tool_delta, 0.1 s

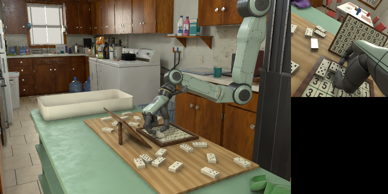R 52 403 1067, 12 98 -16, -88 3 -48, 11, tips 22 35 129, 24 75 131, 8 54 76, -14 52 67. Camera 446, 0 22 98, 100 0 0

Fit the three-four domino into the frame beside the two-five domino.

R503501506500500500489t500503498i501496498m500500500r500500500
